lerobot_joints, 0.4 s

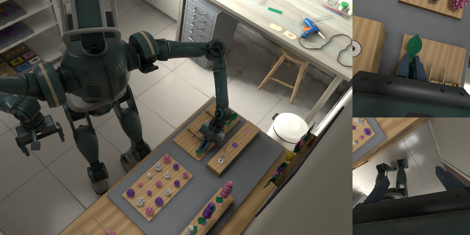R joints -2 122 30 117 -49 97 -141, 313 -314 385, 0 0 -100, 0 -100 0, 110. L joints 86 71 -115 95 -62 45 -67, 446 320 35, 15 -49 -86, -96 -29 0, 12. Torso joints 378. Base. Camera 980 -279 1369, -46 35 -82, 51 85 8
{"right_j1.pos": -1.6, "right_j2.pos": 121.8, "right_j3.pos": 30.0, "right_j4.pos": 116.9, "right_j5.pos": -49.0, "right_j6.pos": 96.9, "right_j7.pos": -141.3, "right_grip.pos": 100, "left_j1.pos": 86.4, "left_j2.pos": 70.9, "left_j3.pos": -115.0, "left_j4.pos": 94.9, "left_j5.pos": -61.7, "left_j6.pos": 44.9, "left_j7.pos": -67.5, "left_grip.pos": 11, "t1.pos": 377.9, "forward.pos": 0.0, "left.pos": 0.0, "turn_left.pos": 0.0}

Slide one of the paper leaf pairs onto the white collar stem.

{"right_j1.pos": -1.5, "right_j2.pos": 121.8, "right_j3.pos": 30.0, "right_j4.pos": 117.0, "right_j5.pos": -49.0, "right_j6.pos": 96.9, "right_j7.pos": -141.3, "right_grip.pos": 100, "left_j1.pos": 89.2, "left_j2.pos": 72.6, "left_j3.pos": -114.0, "left_j4.pos": 96.9, "left_j5.pos": -62.9, "left_j6.pos": 48.1, "left_j7.pos": -65.0, "left_grip.pos": 9, "t1.pos": 377.9, "forward.pos": -0.2, "left.pos": 0.0, "turn_left.pos": 0.0}
